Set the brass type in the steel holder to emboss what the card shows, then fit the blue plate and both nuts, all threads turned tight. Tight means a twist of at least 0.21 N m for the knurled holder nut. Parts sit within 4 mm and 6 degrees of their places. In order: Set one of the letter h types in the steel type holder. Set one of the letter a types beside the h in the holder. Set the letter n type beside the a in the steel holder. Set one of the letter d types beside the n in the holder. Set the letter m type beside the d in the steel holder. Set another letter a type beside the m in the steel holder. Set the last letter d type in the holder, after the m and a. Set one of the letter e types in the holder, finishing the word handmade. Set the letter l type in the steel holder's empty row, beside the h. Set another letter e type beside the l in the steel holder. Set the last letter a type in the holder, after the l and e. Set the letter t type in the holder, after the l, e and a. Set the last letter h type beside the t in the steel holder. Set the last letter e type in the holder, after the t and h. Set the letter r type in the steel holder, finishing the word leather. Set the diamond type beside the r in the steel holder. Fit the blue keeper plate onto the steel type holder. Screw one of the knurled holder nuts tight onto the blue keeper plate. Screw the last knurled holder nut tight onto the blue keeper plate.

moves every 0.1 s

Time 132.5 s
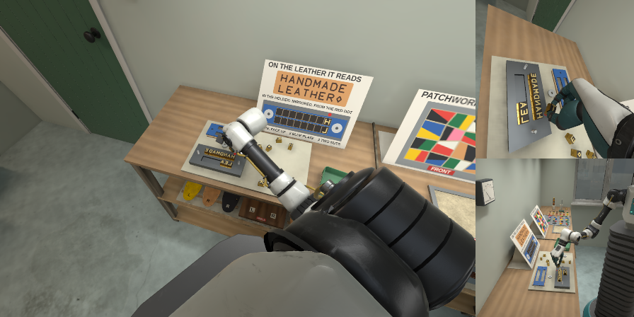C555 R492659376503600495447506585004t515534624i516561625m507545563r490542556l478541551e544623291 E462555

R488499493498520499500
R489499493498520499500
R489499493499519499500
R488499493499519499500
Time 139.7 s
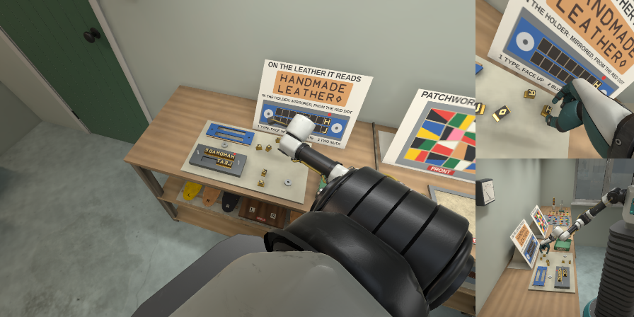C555 R555670390500600500541500591015t515526625i515568625m506543574r490541566l479539560e578606294 E462555

R498512501
R499508500t500506500i500496500
R500504499t500502500i500495500
Ri500499500
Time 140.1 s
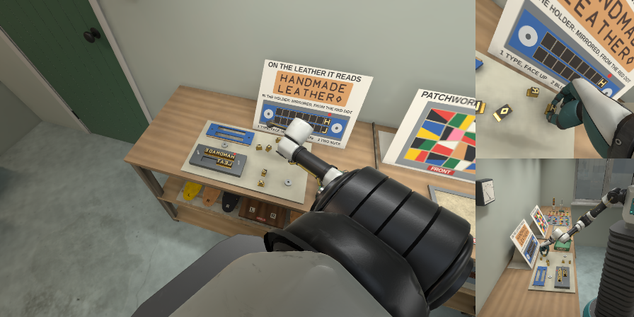C555 R555673390500600500541500591007t515531625i515564625m506543574r490541566l479539560e575609293 E462555

R499499500t501506498i501496499m500500499r500500499l500500499
Rt501514495i502489496m500500497r500500497l500500497
Rt502520493i503482494
R499497499t502518494i503483494m500500497r500500497l501500497
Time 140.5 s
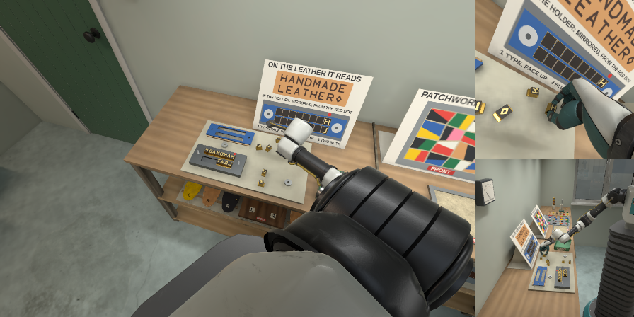C555 R555673390500600500541500591003t515534624i516562625m506544572r490540563l479539557e574609293 E462555

R499492499i503482493m500500497r500500497
R499487499m500500497l501501498
R499482500m500500497r500500497l500500498
R498479499
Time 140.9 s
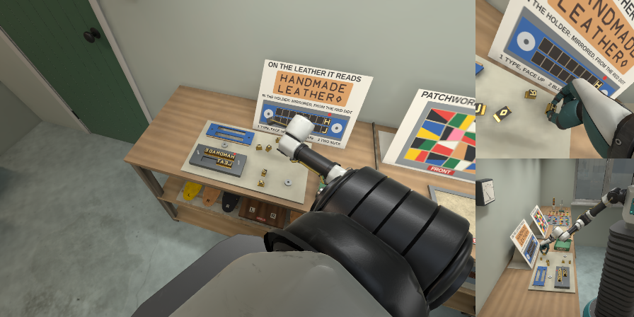C555 R554669390500600500541500591003t515534624i516561625m506544568r491540560l479540554e577607294 E462555

R489477497499500500500i502483494m500500497r499500497l500500498
R478478494499499500500
R466482491498498500500m500500497r500501498l500501498
R457487489498498501500
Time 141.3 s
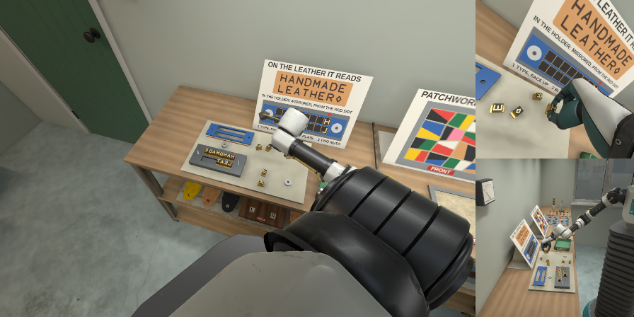C555 R547662388500600499540501592004t515534624i515561625m506544565r490540558l479540552e577606295 E462555

R451492488497498501500
R448495487497498501500m500501498r499501499l500501499
R447496487498498501500
R448497487498497501500
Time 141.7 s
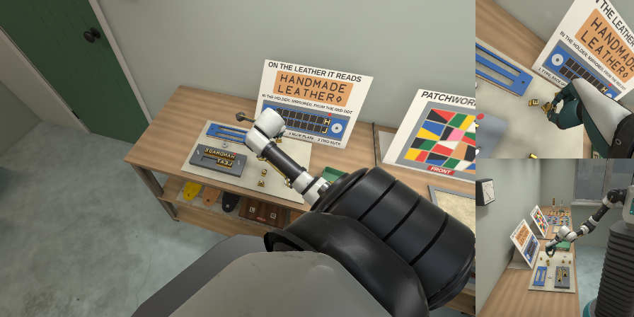C555 R527659383498600495538505593004t515534624i515561625m506545563r490542556l478541551e560618292 E462555

R448498487498497501500r500502499
R448499486497498501500
R448500486497498501500
R448500486498497501500
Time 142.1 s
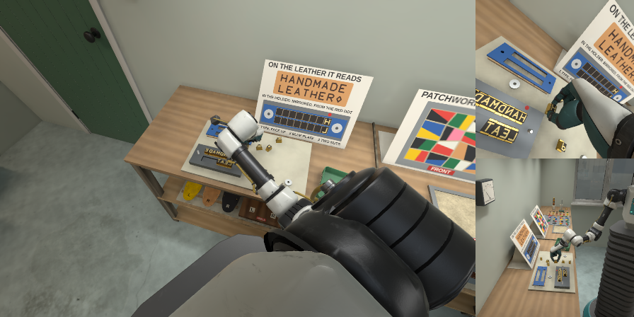C555 R503660376497600491534509594004t515534624i515561625m506545562r490543556l478542551e538625289 E462555

R448500486498497501500
R449500486498498501500
R451502487497498501500
R456504488498498501500
